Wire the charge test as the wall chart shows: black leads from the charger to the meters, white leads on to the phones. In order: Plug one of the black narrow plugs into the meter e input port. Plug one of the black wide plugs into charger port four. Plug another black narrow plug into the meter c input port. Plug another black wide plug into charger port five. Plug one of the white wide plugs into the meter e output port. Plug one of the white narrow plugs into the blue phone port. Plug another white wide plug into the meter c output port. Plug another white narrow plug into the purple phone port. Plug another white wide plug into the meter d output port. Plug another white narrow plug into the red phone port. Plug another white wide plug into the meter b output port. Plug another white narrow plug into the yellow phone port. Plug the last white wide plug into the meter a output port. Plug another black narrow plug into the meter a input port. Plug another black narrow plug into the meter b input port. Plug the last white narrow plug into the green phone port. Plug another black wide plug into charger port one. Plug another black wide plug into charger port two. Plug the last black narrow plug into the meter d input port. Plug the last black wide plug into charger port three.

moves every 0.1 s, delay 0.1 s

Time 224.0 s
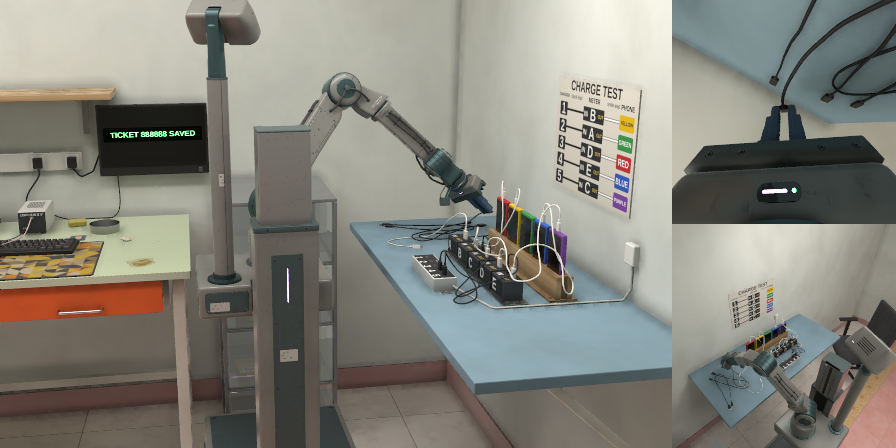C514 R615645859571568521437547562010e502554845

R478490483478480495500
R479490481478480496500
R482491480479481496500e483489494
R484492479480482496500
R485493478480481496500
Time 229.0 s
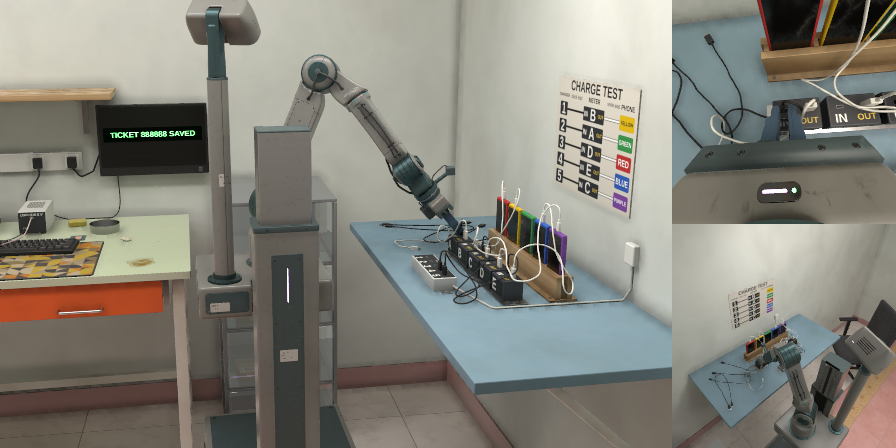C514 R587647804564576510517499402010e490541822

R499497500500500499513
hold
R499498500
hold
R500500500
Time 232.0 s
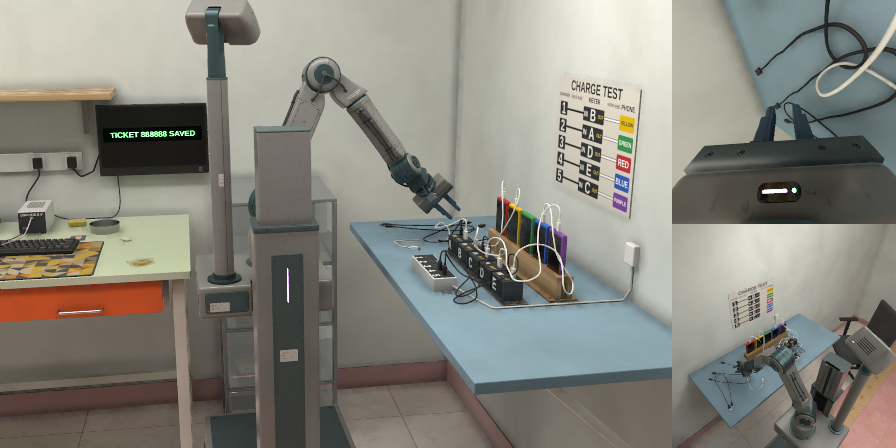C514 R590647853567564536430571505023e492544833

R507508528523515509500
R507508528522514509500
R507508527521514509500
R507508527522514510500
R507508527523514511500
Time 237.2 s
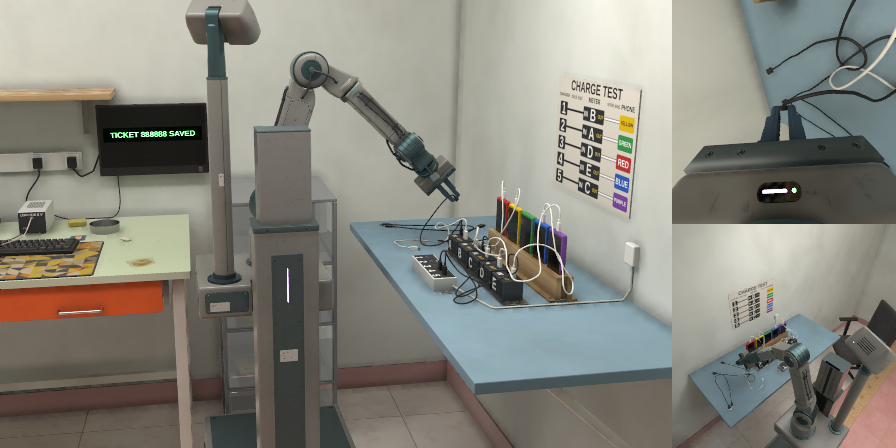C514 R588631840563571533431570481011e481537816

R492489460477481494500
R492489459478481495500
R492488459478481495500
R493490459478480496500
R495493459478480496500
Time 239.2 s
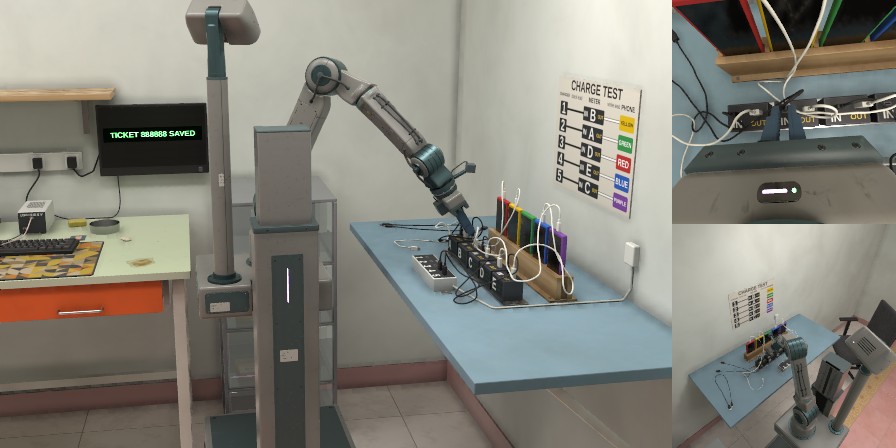C514 R591642783553584509518500402010e495541808

hold
hold
R495501499500500499500
R490504498499500499500
R491507498
R497508500
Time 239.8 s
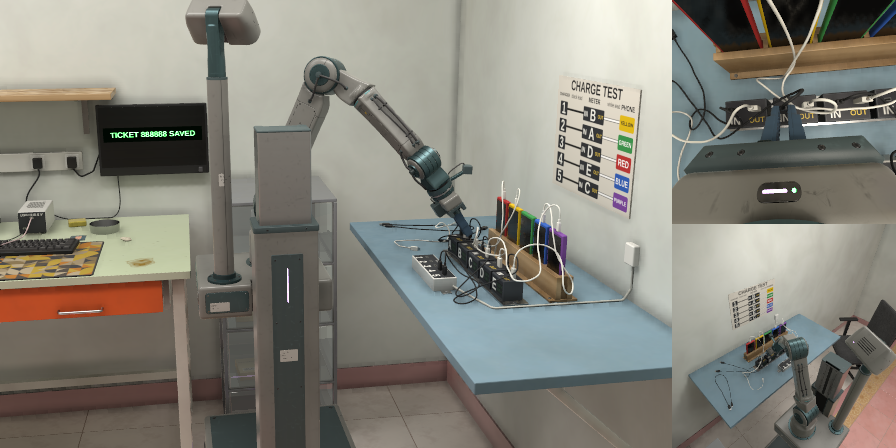C514 R588644783554584508517499402010e494541808

R501507500
R502503500
R502501500
R503500501
R503500501
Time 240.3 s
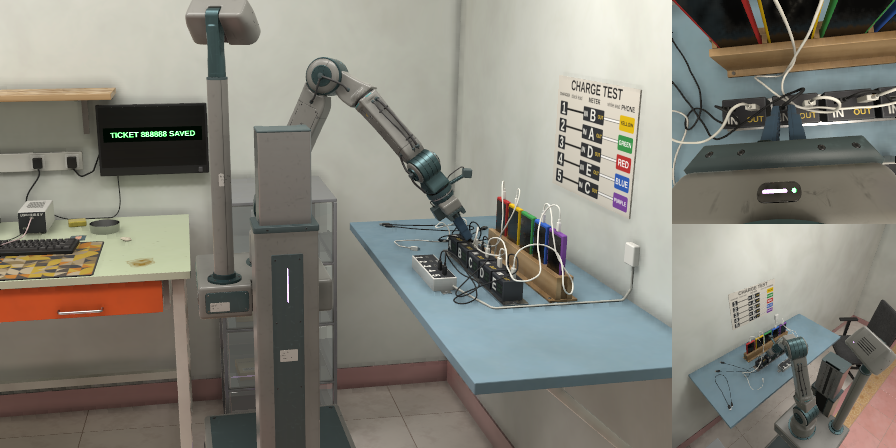C514 R589646783554584508517499402010e495542807

R503499501
hold
R502501500
R500502499
R500504499
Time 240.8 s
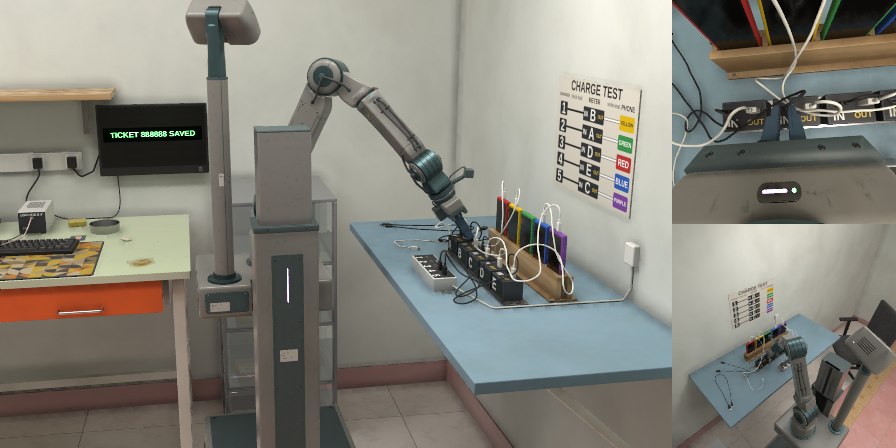C514 R590646783554584508518499402010e496542808

R500505500
R500508501
R500511501
R500514501
R501513500
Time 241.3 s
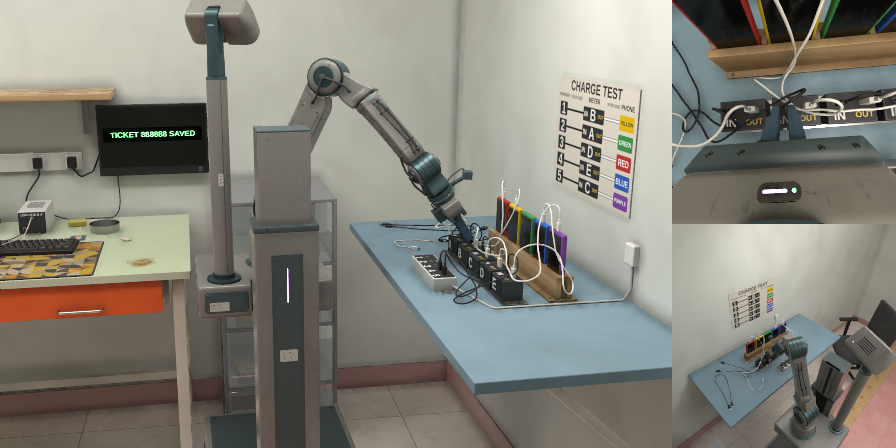C514 R590647783555583508518498402011e497542807

R501509500
R500506500
R500502500
R500499500
R500498500
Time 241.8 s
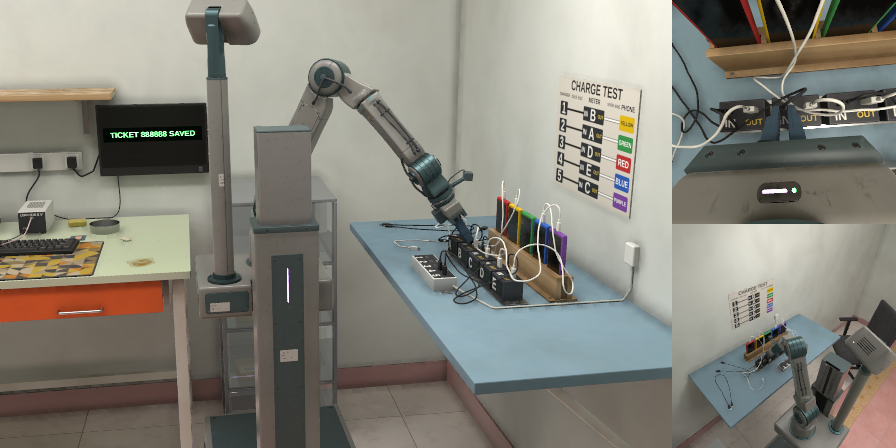C514 R590647783554584508518499402010e497542807

R500497500
hold
hold
R500497500500500499513
hold
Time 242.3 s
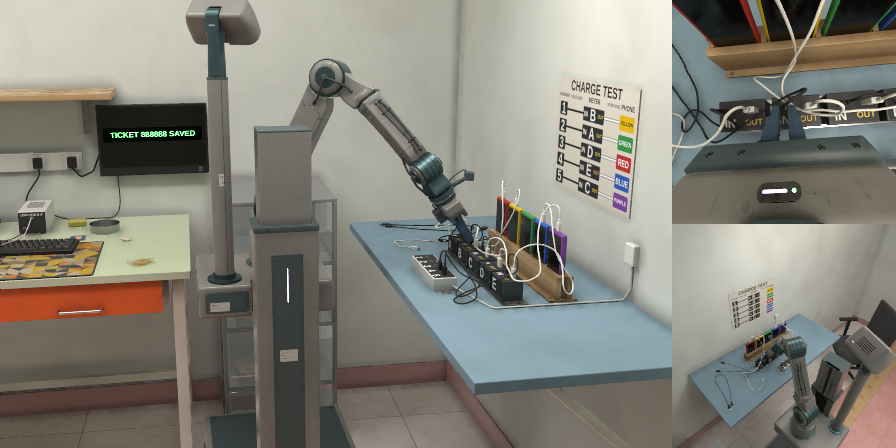C514 R590647783554584508518499402023e497542807

hold
hold
R499500500
R496496500
R493490499
R489481499
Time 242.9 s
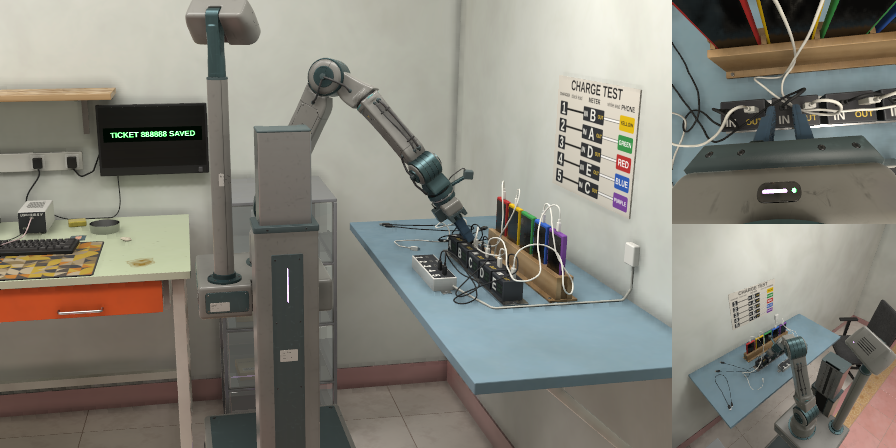C514 R589646783554584508518499402023e495541807

R485475498
R483471499498498500500
R484472501494496499500
R486482506489491499500
R487495510485487499500
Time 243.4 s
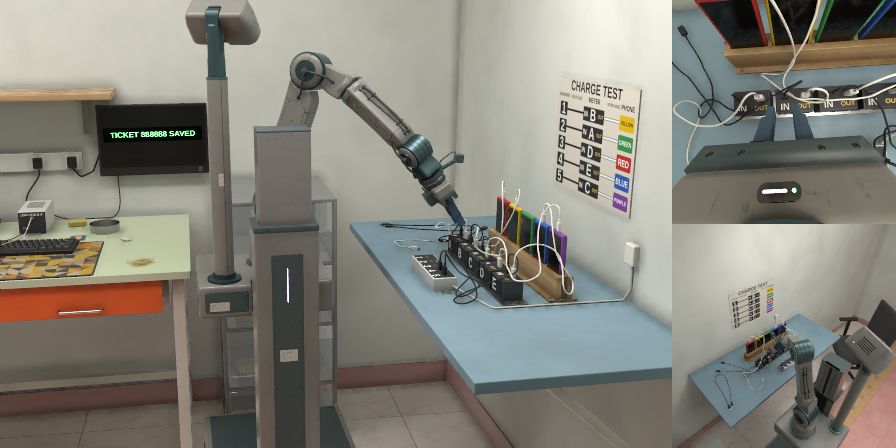C514 R582633783555583506521493402023e480537808

R488505513481483499500
R488508514479482499500
R488509514478482500500
R489509513479483500500
R490508512480484501500
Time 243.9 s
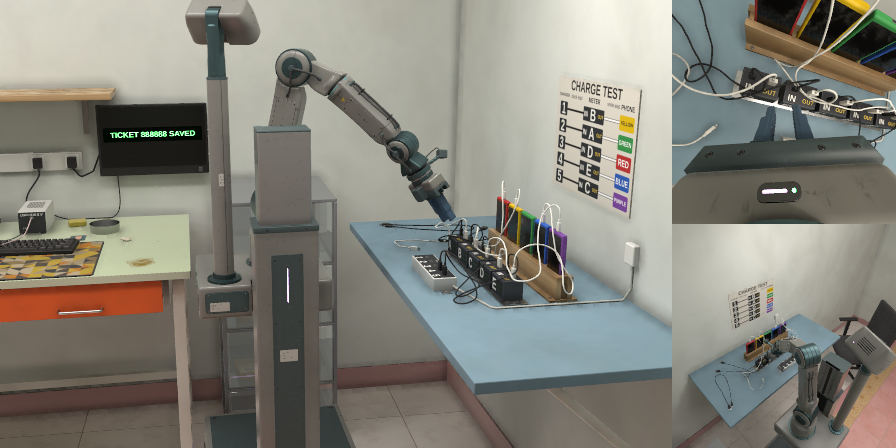C514 R576635789556583494547462420023e473535809

R490507511481485502500
R491506511482486502500
R492506512482485502500
R493506513481485503500
R494506514479484504500
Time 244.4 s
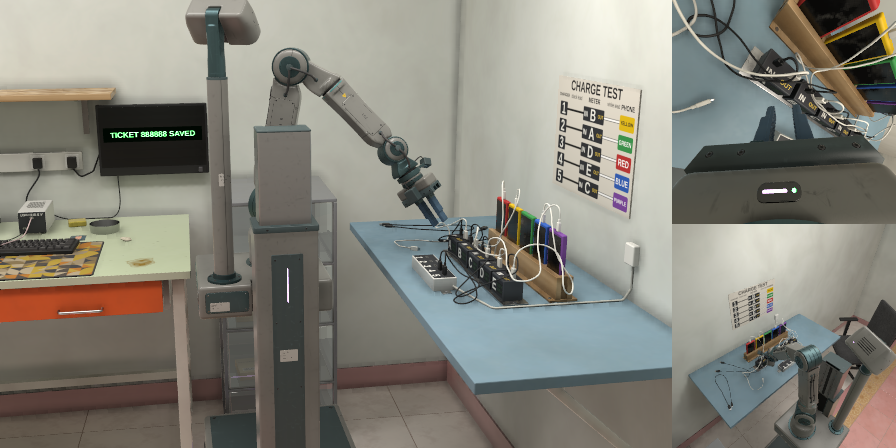C514 R571639796557581483566443451023e471535812

R496505515477483505500
R496505516477482506500
R495506516477482506500
R495506517478483507500
R494506517478484508500
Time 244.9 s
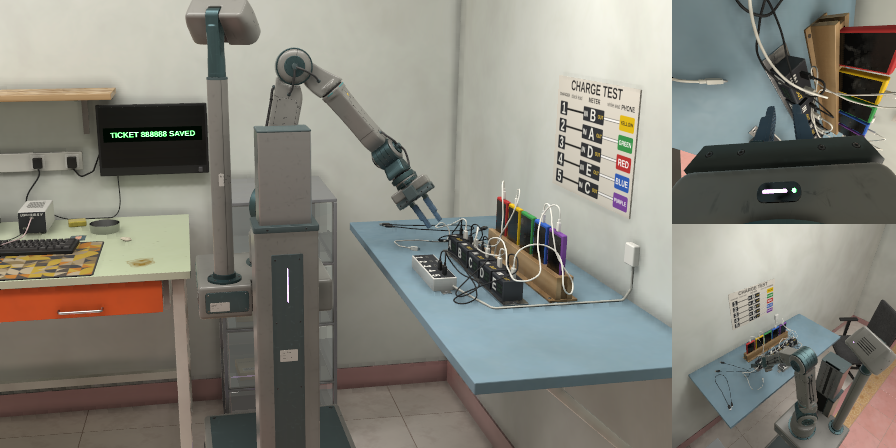C514 R568642804557577469580439496023e473536819

R493506518478484509500
R491507518478484509500
R490507518479485510500
R489508517479486511500
R486508515479486512500
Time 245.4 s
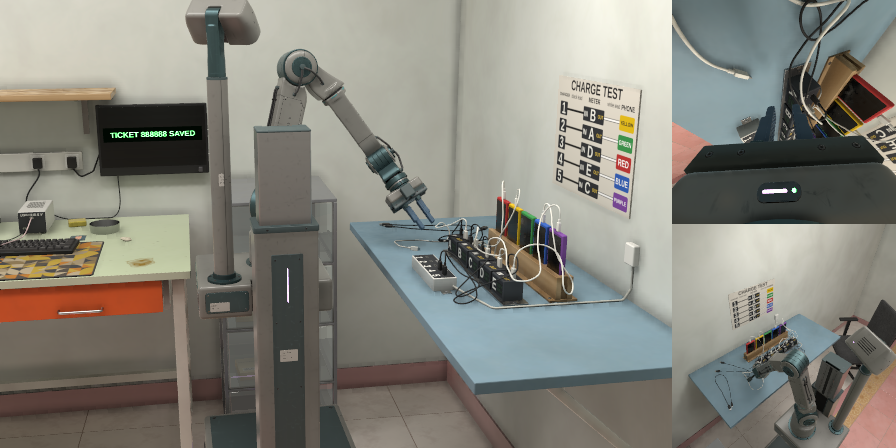C514 R564645813555571456583459538023e475538830

R482510514479485512500
R478511510480486512500
R477511506482488511500
R480509503486492509500
R486506502491495506500
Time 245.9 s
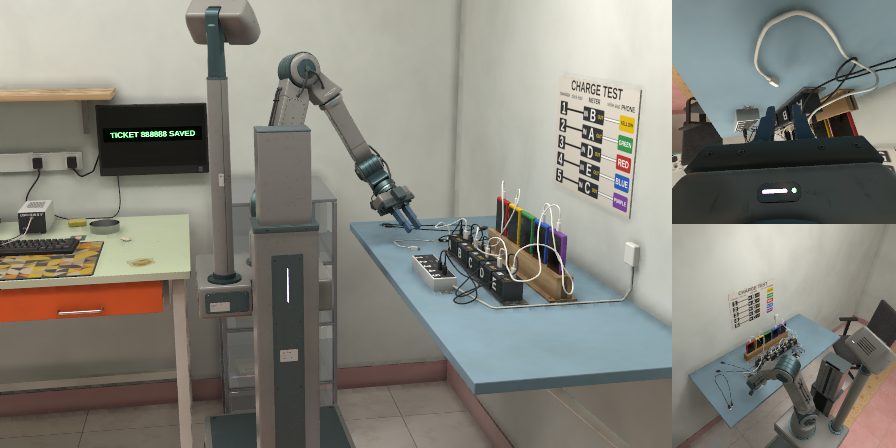C514 R555650818553565445575493565023e475540838

R493504501495497503500
hold
hold
hold
R502503499499500498500
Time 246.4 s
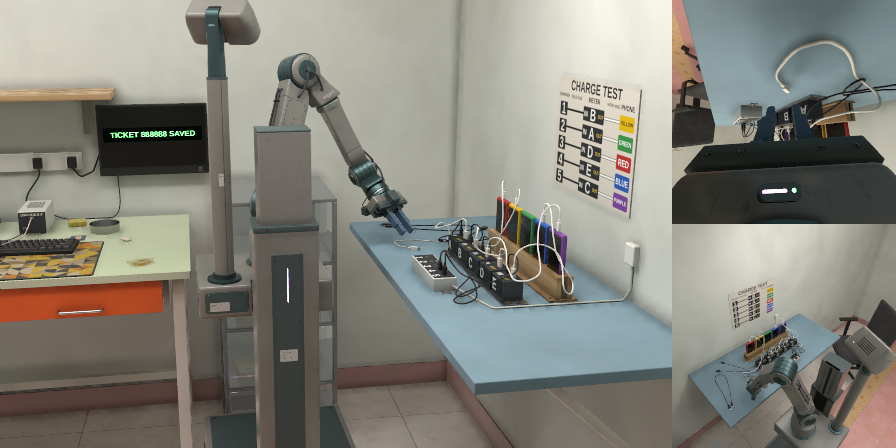C514 R552652818553563443573500568023e475541840

R504506499497498497500
R507511497494497494500
R508514495493496493500
R509517494494497494500
R509517494496498496500e516521529
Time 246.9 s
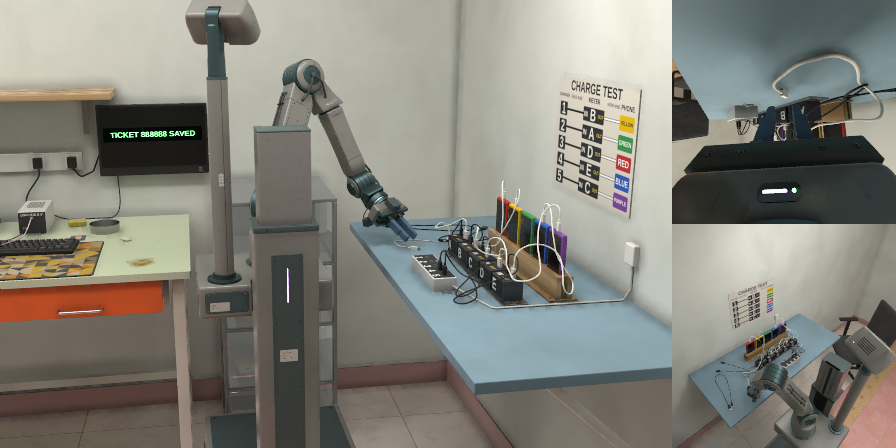C514 R555657817561553441570500571023e479548854

R507514494498499497500
R503511497
R501507499
R500504500
R501502500
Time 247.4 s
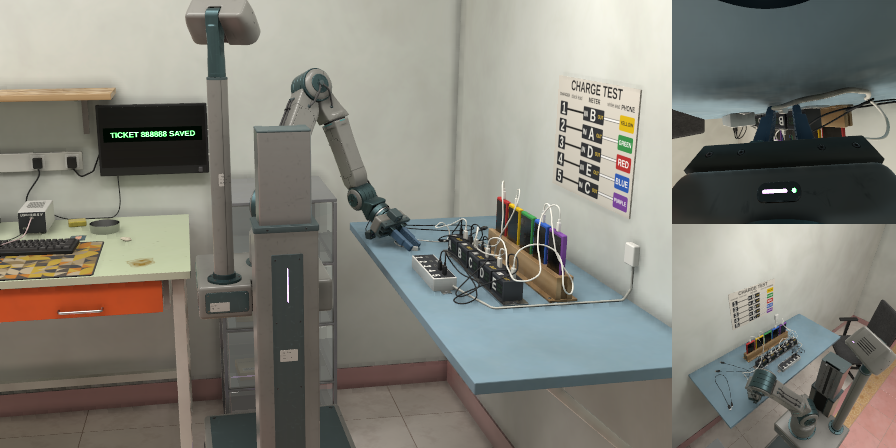C514 R557662815562550440569499572024e483554860

R501502500500500500476
hold
hold
hold
hold
hold
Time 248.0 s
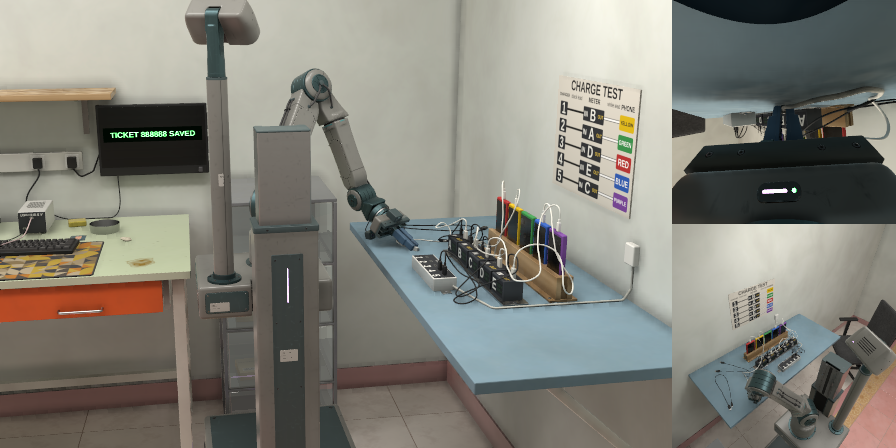C514 R557662815562550439570500572006e483554861

hold
R502501501
R502496501
R502489500
R501478498502501499500
R502471496505504497500
R506470493510508494500
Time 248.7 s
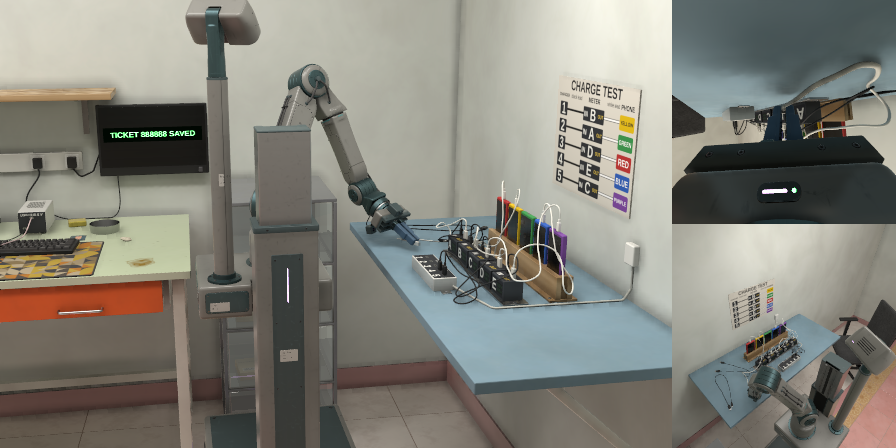C514 R557655814562551440571496570006e479548852

R509472489514513491500
R511475486517516488500
R512477485518518487500
R512478485519518486500
R512478485519519486500
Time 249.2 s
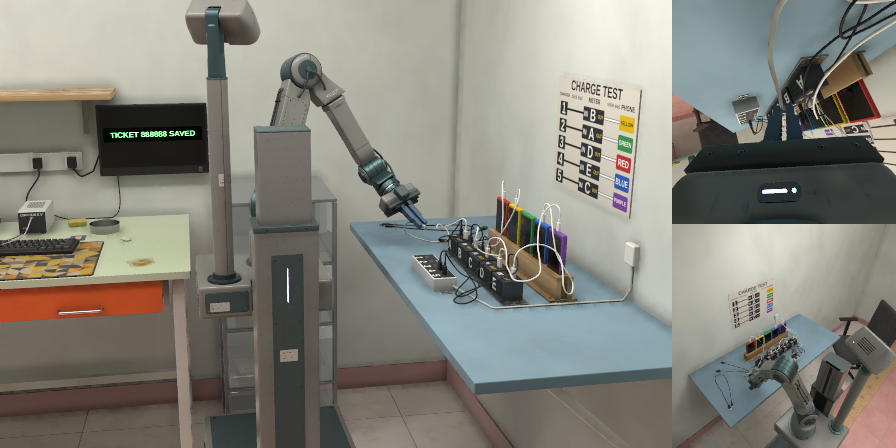C514 R563642808556557440583464544006e476540836

R512478485518519486500
R512478485517520487500
R512478486517520487500
R512478485517520487500
R513479485517520486500
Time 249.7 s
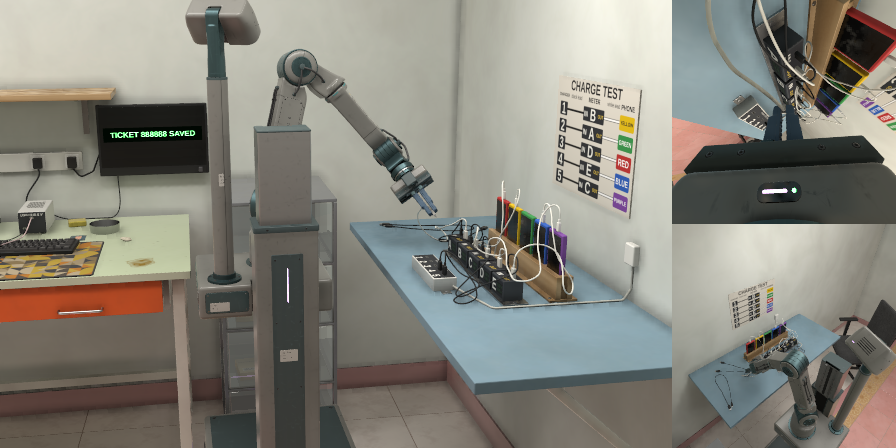C514 R569631800549563441579438500006e474537825

R515480485516521487500
R516482484516522487500
R518484484515522487500
R518486484514522487500
R519486484514522487500
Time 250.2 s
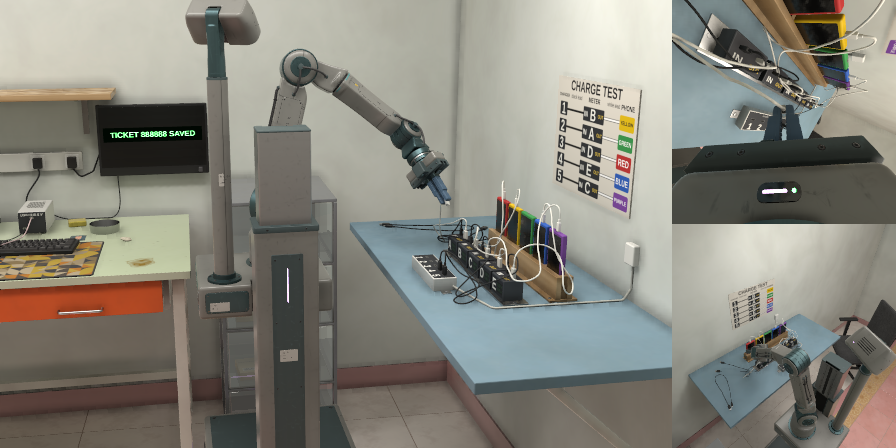C514 R577622792542569441555429455006e477537825

R519486483514523487500
R519486483514523487500
R518487484513522488500
R518487485512522488500
R518487484511523488500
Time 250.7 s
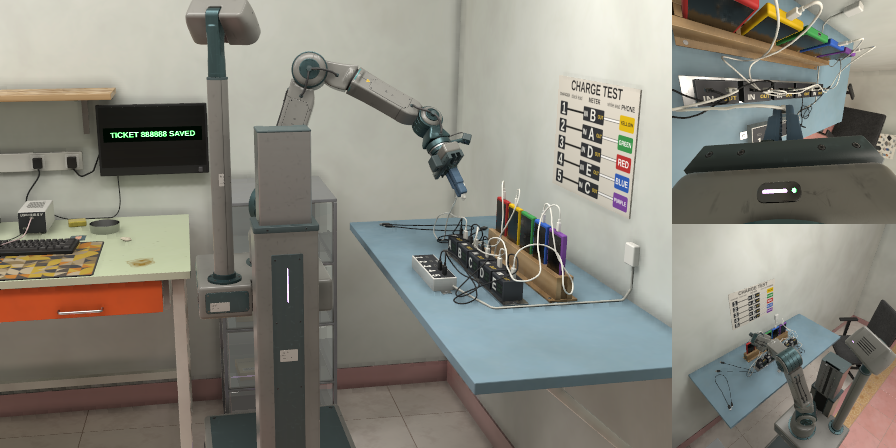C514 R587615783534575443511437423006e485540828

R518486484511523488500
R518486484511524488500
R519485484511525488500
R520486484510525488500
R520488484510525488500
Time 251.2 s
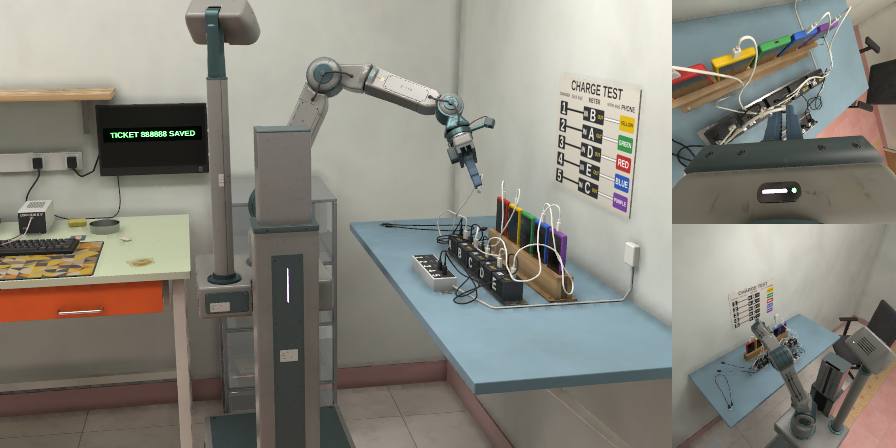C514 R596608776527579445469453417006e497545830

R521491485510525488500
R524494487509525489500
R526498489508526489500
R527500491508526489500
R527501491507526489500
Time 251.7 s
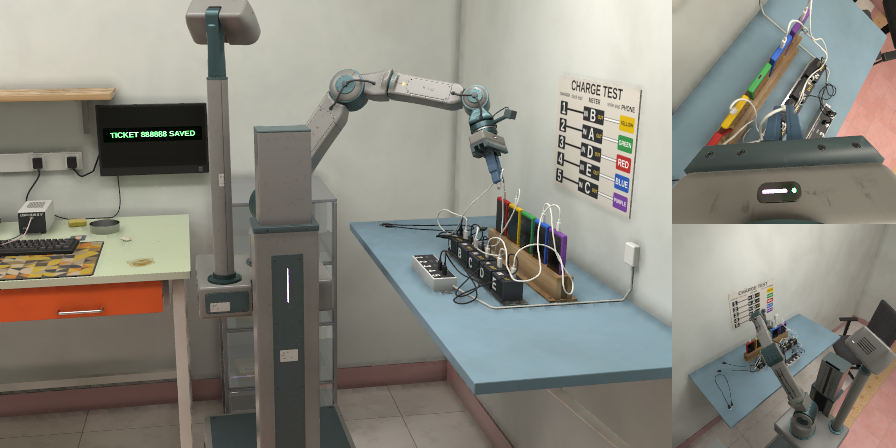C514 R608605770519583448428475435006e514555830

R527501490507526489500
R527501490506527489500
R527501490506526490500
R524505492505523491500
R519511493504518493500
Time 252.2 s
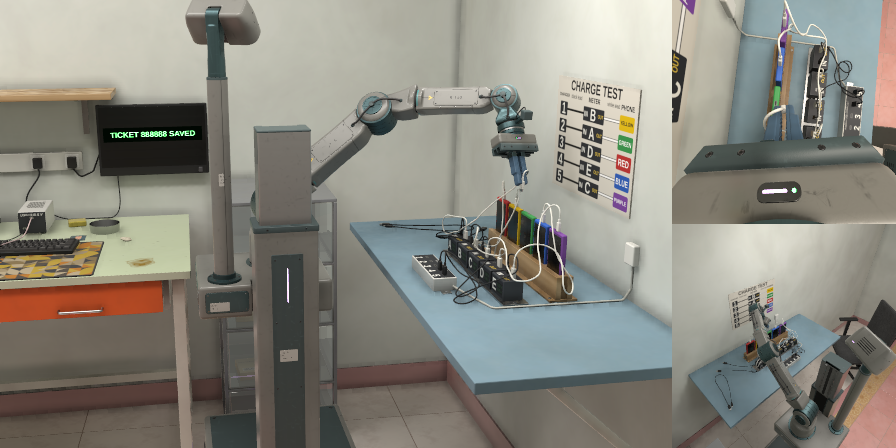C514 R622607765510586451403497475006e533571821

R510518496502511495500
R505523498501505498500
R501521501
R500515501
R499507500
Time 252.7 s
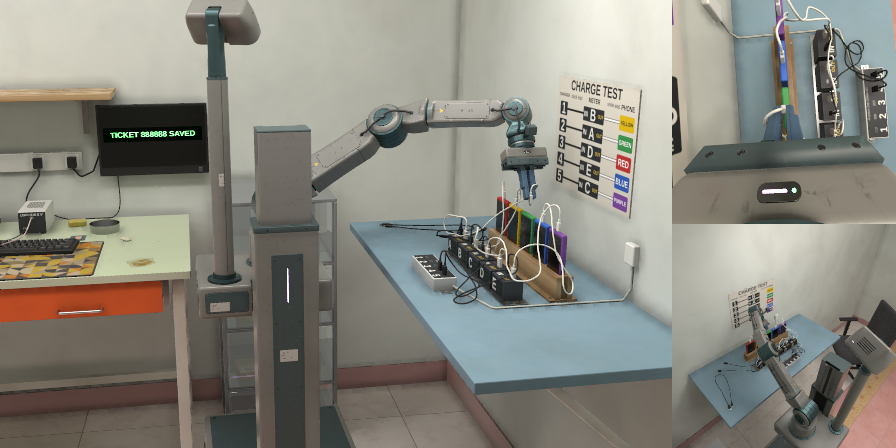C514 R624616764509587451402500482006e536576821

hold
R500500499
R500500500
hold
R499501499
R499502497
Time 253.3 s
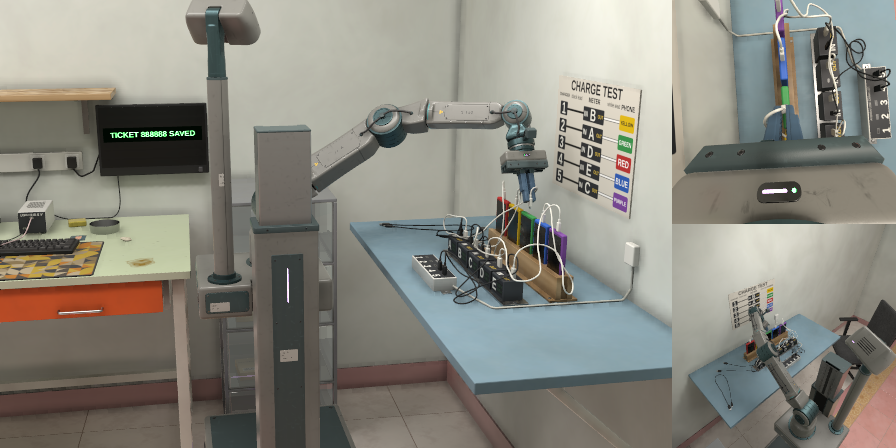C514 R624617764509587451402500482006e536576821

R499504496
R499506497
R499507499499501499500
R500507500
R500507501500500500500
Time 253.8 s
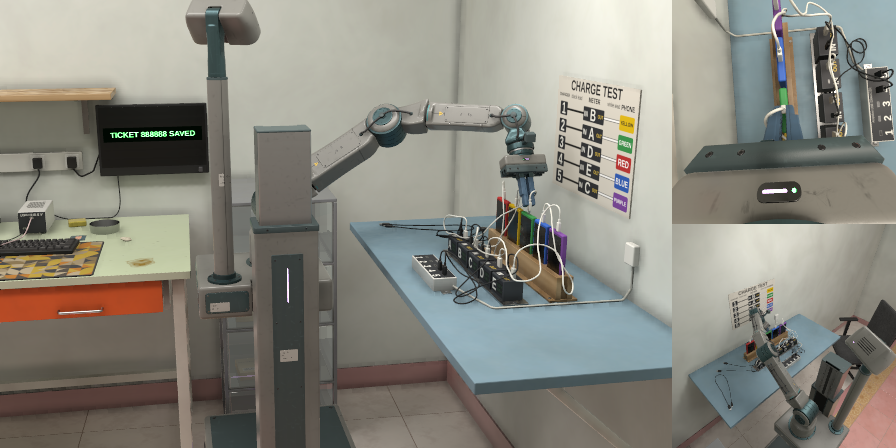C514 R624619763509586451401501483006e536576822

R500508500
R500510501
R500513501
R500513500
R501511500
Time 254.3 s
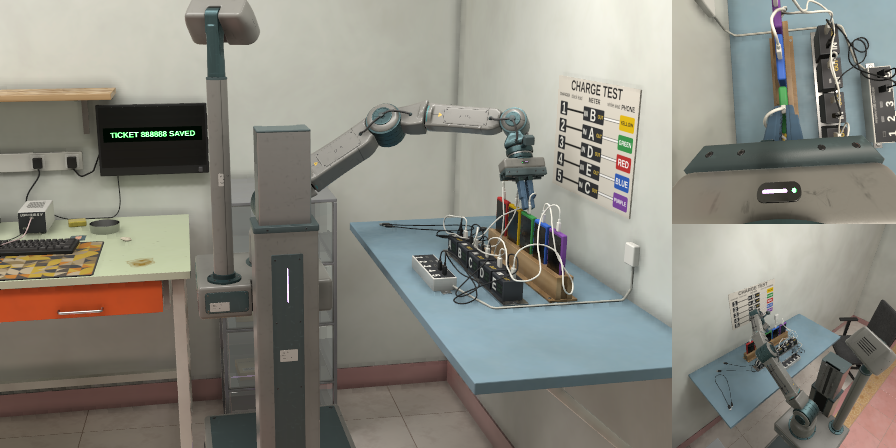C514 R624621763510586450402501482006e536576823

R500507500
R500504500
R500500500
R501497500
R501496500
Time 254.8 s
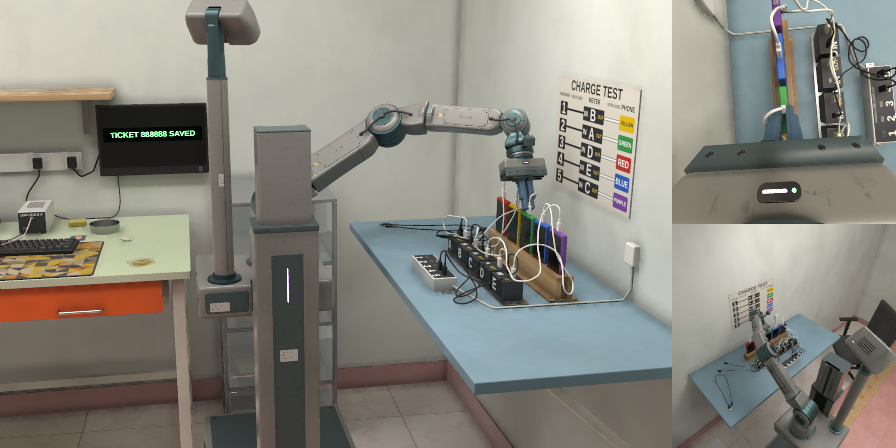C514 R624621763509587451402500482006e536577822

R500496500
hold
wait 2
R499501500
R499503500500500500518
hold
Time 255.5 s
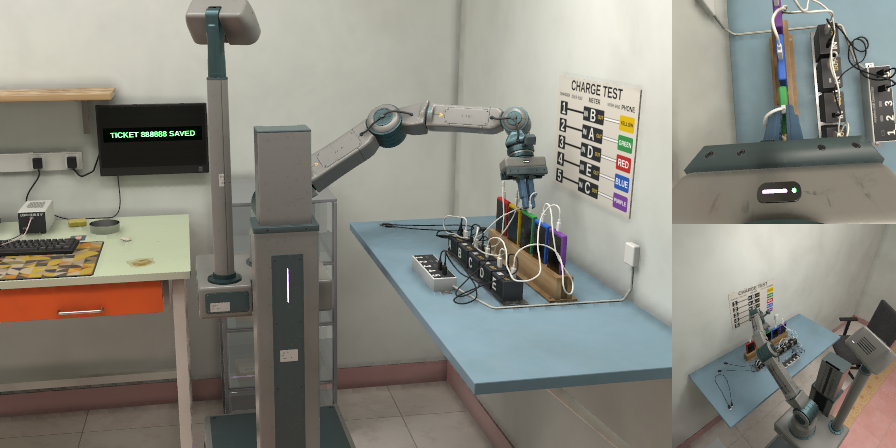C514 R624621763509587451402500482007e536576822

hold
hold
R500500501
R500495503
R499489506
R499478509
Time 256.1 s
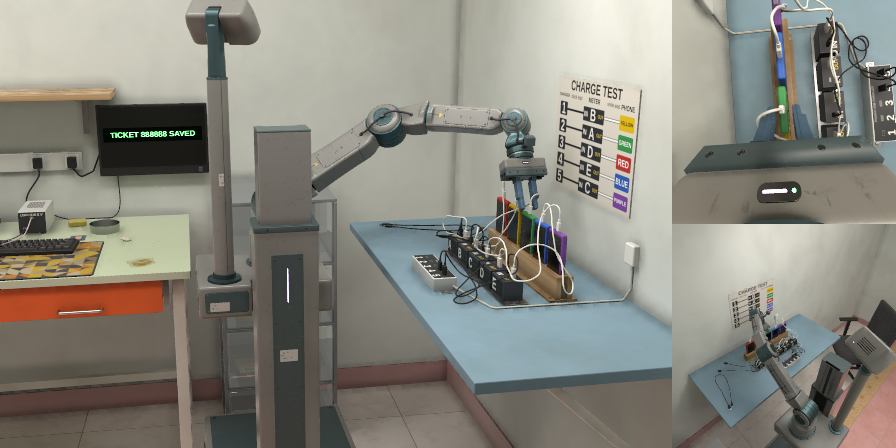C514 R624620764509587451402500482023e536576822

R498468511
R499455510
R498448508500500499503
R494447509501500499500
R488451514502501499500
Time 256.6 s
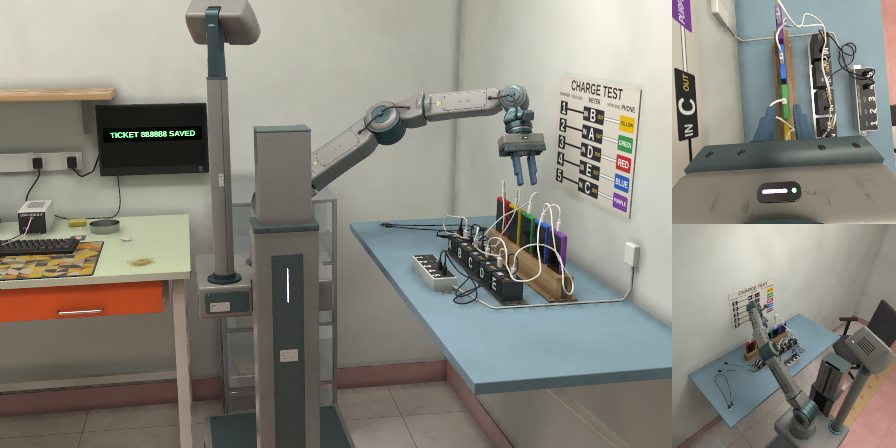C514 R623601768510587451402501482026e535574817

R480460526504502497500
R477473537508503495500
R483488546513504492500
R495501547517506490500
R507511548521508489500
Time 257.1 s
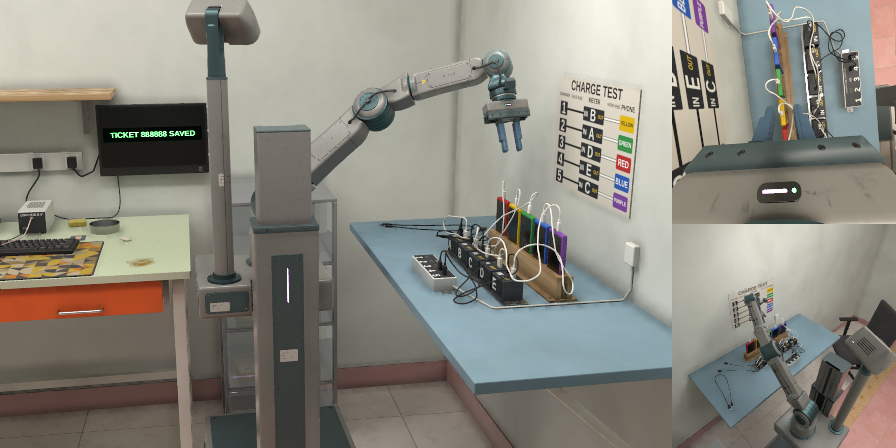C514 R614586785516592463401512488026e523562824

R512514550524509488500
R511512550526509489500
R507509549527509490500
R501504550528510491500
R497500552529510492500
